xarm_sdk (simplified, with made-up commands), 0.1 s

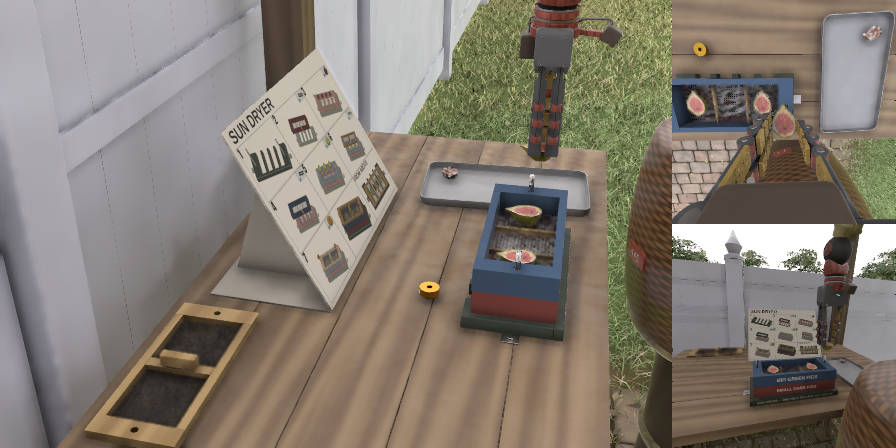R 353 -57 187, -1 -1 -100, -29 -96 2, 36. Camera 737 1114 672, -4 -88 -47, -100 6 -2
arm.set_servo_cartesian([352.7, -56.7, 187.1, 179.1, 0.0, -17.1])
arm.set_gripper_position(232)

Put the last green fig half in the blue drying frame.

arm.set_servo_cartesian([376.7, -0.9, 198.7, 180.2, 0.2, -18.2])
arm.set_gripper_position(221)
